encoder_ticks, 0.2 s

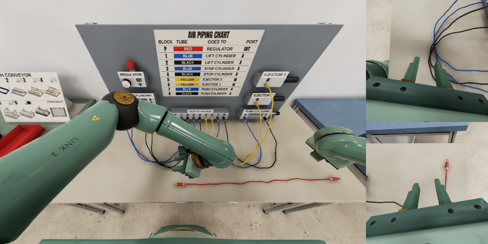R joints 67 88 -86 120 67 -102 -31, 374 -555 944, 22 -64 -74, -95 -31 -1, 34. L joints 92 -13 -118 89 135 -133 49, 354 27 905, 17 66 -74, 97 -25 0, 34. Torso joints 349. Base. Head 0 47. Camera 141 0 1385, 68 0 -73, 0 -100 0
2809,3047,1066,3416,2807,887,1690,34,3096,1895,700,3061,3587,534,2609,34,349,0,0,2048,2049,2584

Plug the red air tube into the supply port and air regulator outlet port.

2770,3057,1046,3328,2764,983,1682,34,3075,1863,684,3019,3611,568,2650,34,349,0,0,2048,2049,2583
